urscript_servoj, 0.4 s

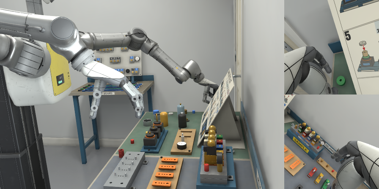R joints 65 125 -73 126 -86 40 -156, 423 -448 306, 0 0 -100, 100 0 0, 104, tips 9 -10 133, 25 112 135, 7 113 135, -11 113 131. L joints 78 56 -117 69 65 -17 78, 807 430 63, 3 -14 -99, -97 -24 1, 23, tips 15 -24 122, 17 -78 124, 7 -47 80, -11 -43 71. Torso joints 810. Base. Camera 570 -1200 535, -9 97 -24, 99 8 -8
servoj([1.1420, 2.1815, -1.2825, 2.1978, -1.4999, 0.6947, -2.7291]) # right
rq_move(0) # right
set_thumb([0.009, -0.010, 0.133]) # right
set_index([0.025, 0.112, 0.135]) # right
set_middle([0.007, 0.113, 0.135]) # right
set_ring([-0.011, 0.113, 0.131]) # right
servoj([1.3656, 0.9843, -2.0459, 1.2058, 1.1408, -0.3007, 1.3601]) # left
rq_move(200) # left
set_thumb([0.015, -0.024, 0.122]) # left
set_index([0.017, -0.078, 0.124]) # left
set_middle([0.007, -0.047, 0.080]) # left
set_ring([-0.011, -0.043, 0.071]) # left
set_torso([0.810])
set_base([0.000, 0.000, 0.0000])

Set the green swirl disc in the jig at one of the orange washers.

servoj([1.1426, 2.1846, -1.2840, 2.1983, -1.4957, 0.6932, -2.7334]) # right
servoj([1.2714, 0.8704, -1.9885, 1.0402, 1.1043, -0.3376, 1.4506]) # left
rq_move(199) # left
set_thumb([0.015, -0.023, 0.122]) # left
set_index([0.016, -0.078, 0.124]) # left
set_middle([0.007, -0.047, 0.079]) # left
set_base([0.000, 0.000, -0.0003])
